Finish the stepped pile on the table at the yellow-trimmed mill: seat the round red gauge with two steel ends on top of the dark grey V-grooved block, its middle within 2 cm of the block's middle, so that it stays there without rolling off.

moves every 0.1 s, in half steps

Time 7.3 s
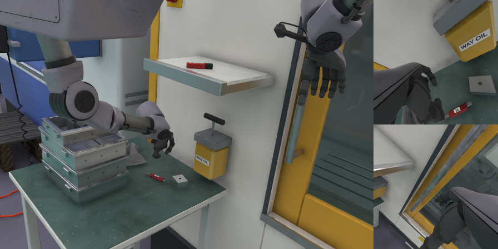C522 R578551437500600500564500577096t515488623i526605624m505606625r484606622l460602603e579448358 L487643522489599504454498411017t516476609i523431610m505457574r489460566l473462560e436566440

hold
hold
hold
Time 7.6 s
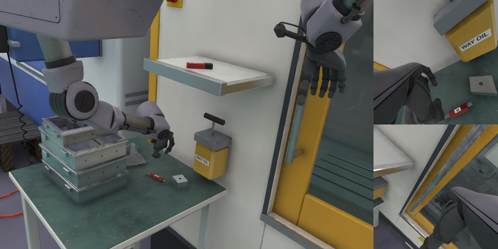C522 R578551437500600500564500577096t515488623i526605624m505606625r484606622l460602603e579448358 L487643523488599504454498411017t516476609i523431610m505457574r489460566l473462560e436566439

L494512497502498500500
L487524492502496502500
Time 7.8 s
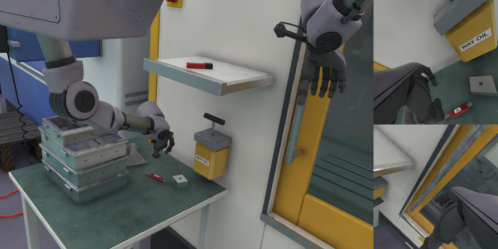C522 R578551437500600500564500577096t515488623i526605624m505606625r484606622l460602603e579448358 L487644523488599505454499411017t516476609i523431610m505457574r489460566l473462560e436566439

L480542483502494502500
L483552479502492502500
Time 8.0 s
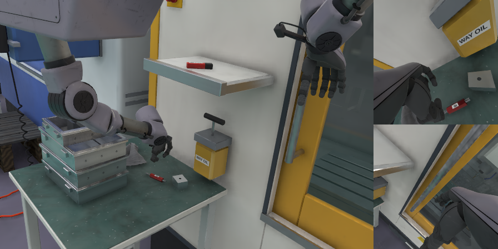C522 R578551437500600500564500577096t515488623i526605624m505606625r484606622l460602603e579448358 L485646522487599505455499411017t516476609i523431610m505457574r489460566l473462560e435566439

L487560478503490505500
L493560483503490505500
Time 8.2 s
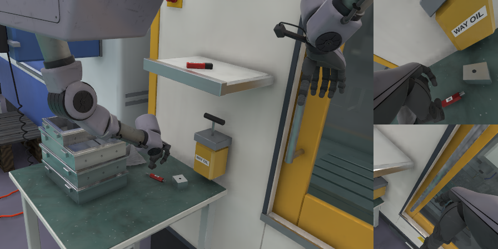C522 R578551437500600500564500577096t515488623i526605624m505606625r484606622l460602603e579448358 L483654519485599505459499409017t516476609i523431610m505457574r489460566l473462560e435566441

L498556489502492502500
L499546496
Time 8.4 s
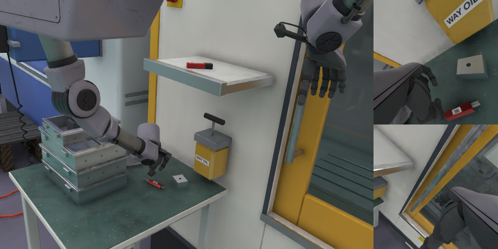C522 R578551437500600500564500577096t515488623i526605624m505606625r484606622l460602603e579448358 L483660517484599506462499408017t516476609i523431610m505457574r489460566l473462560e436565444

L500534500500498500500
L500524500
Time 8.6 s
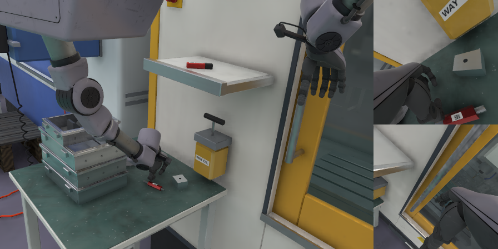C522 R578551437500600500564500577096t515488623i526605624m505606625r484606622l460602603e579448358 L483664517484598506463499407017t516476609i523431610m505457574r489460566l473462560e437565448

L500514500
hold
